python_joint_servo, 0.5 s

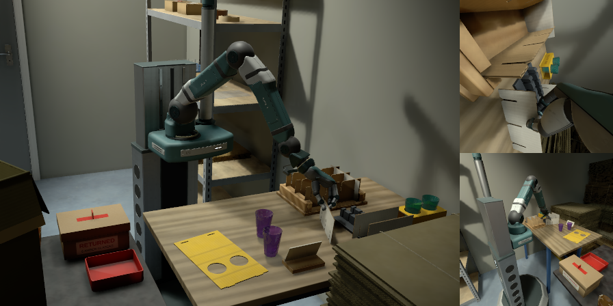R joints -23 40 109 -20 -56, 643 230 73, 58 -30 -76, 42 91 -3, 0, tips 15 39 124, 21 53 125, 4 52 126. Torso joints 612. Base. Camera 1627 -834 760, -78 53 -34, 55 84 4
arm.servo_j([-0.408, 0.704, 1.895, -0.355, -0.984])
arm.gripper.move(0.000)
arm.move_thumb(0.015, 0.039, 0.124)
arm.move_index(0.021, 0.053, 0.125)
arm.move_middle(0.004, 0.052, 0.126)
torso.move(0.612)
base.move(0.000, 0.000, 0.000)

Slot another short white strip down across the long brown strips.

arm.servo_j([-0.431, 0.549, 1.914, -0.220, -0.973])
arm.move_thumb(0.016, 0.054, 0.119)
arm.move_index(0.020, 0.044, 0.121)
arm.move_middle(0.005, 0.045, 0.122)
